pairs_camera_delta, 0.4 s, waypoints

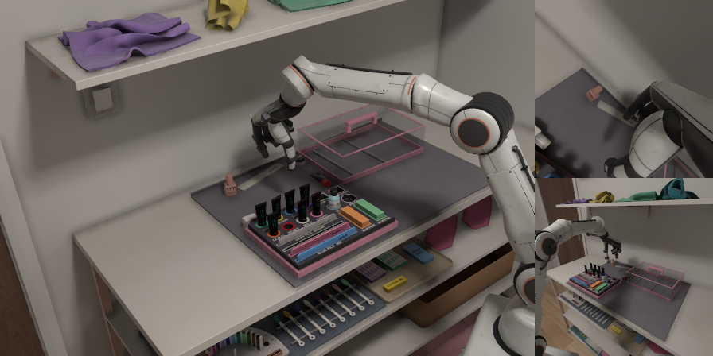R 26 -53 1604, 17 82 55, -63 -34 70, 56, tips 21 13 176, 21 119 178, 9 62 105, -14 57 94, -31 56 85. Base. Camera 931, -5 -85 -52

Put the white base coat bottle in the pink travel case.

position x=-25 y=+15 z=-10 rotation rx=-1.8 ry=-19.2 rz=-8.6 grip=-1 thumb thumb_x=+0 thumb_y=+0 thumb_z=+0 index index_x=+0 index_y=+0 index_z=+0 middle middle_x=+0 middle_y=+0 middle_z=-1 ring ring_x=+0 ring_y=+0 ring_z=+0 little little_x=+1 little_y=+0 little_z=+0 | base forward=+0 left=+0 turn_left=+0.0
